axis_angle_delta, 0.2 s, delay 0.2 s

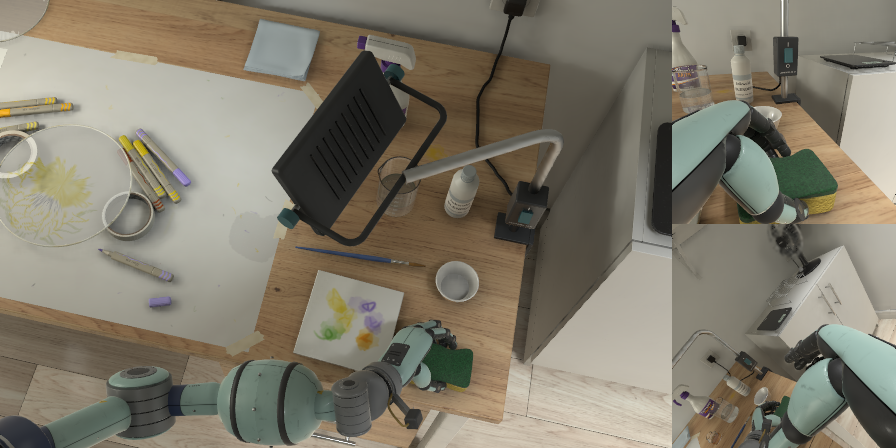R 537 -99 302, 22 91 -36, 95 -29 -15, 96, tips 15 -12 123, 21 106 124, 4 106 125, -13 107 122. L 722 100 30, 52 -31 -80, -70 -69 -19, 49, tips 16 -11 125, 21 -76 126, 4 -75 125, -13 -71 122. Camera 365 -88 1320, 24 34 -91, 84 -54 2

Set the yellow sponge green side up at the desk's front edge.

right position: 0.0 0.0 0.0
left position: 0.0 0.0 -0.2; gripper: 3.4; thumb: 0.0 -0.6 -0.1; index: 0.0 0.2 0.0; middle: 0.0 0.1 0.0; ring: 0.0 0.2 0.0
